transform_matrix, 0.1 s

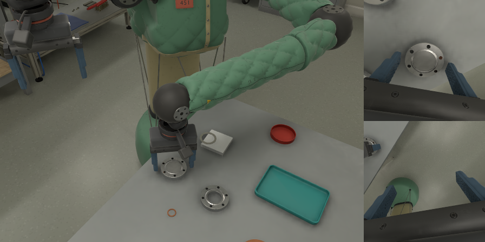R 648 -513 295, 0 0 -100, 0 -100 0, 110. L 737 -282 26, 0 0 -100, -21 -98 0, 83. Camera 1269 -449 691, -69 25 -68, 33 94 1
right matrix: 1.000 0.001 -0.002 0.648 0.001 -1.000 0.001 -0.513 -0.002 -0.001 -1.000 0.295; gripper: 0.110
left matrix: 0.978 -0.207 -0.004 0.737 -0.207 -0.978 0.001 -0.282 -0.004 0.000 -1.000 0.026; gripper: 0.083

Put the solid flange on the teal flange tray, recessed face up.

right matrix: 1.000 0.001 -0.001 0.648 0.001 -1.000 0.001 -0.513 -0.001 -0.001 -1.000 0.295
left matrix: 0.978 -0.206 -0.003 0.737 -0.206 -0.978 0.001 -0.282 -0.003 0.000 -1.000 0.018
